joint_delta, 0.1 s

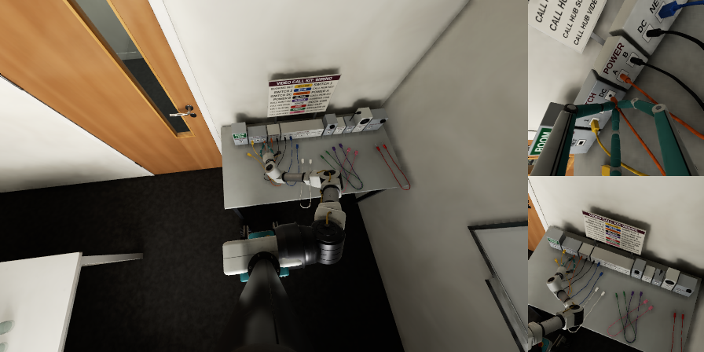R joints 50 31 -105 77 -28 -51 -60, 712 -103 48, 90 5 -44, -44 -2 -90, 5, tips 0 -8 199, 9 4 199, -8 4 199. Torso joints 484. Base. Camera 33 -13 1203, 36 -4 -93, -13 -99 0

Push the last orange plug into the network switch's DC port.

R508502497489496527499495t500500500i497500499m503499499 B500500500
